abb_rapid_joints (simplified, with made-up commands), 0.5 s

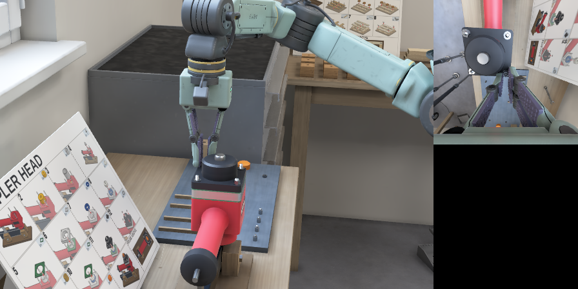R joints 38 111 -80 92 -69 98 -19, 727 106 200, 0 0 -100, 98 -22 0, 9. Torso joints 600. Base. Camera 843 1219 628, -11 -93 -34, -99 11 3
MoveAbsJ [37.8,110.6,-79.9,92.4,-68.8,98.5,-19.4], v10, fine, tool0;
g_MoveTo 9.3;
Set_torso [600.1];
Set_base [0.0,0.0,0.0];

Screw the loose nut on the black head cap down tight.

MoveAbsJ [36.5,107.2,-77.2,91.1,-72.2,101.7,-57.9], v30, fine, tool0;
g_MoveTo 14.6;
Set_base [0.1,0.0,0.0];
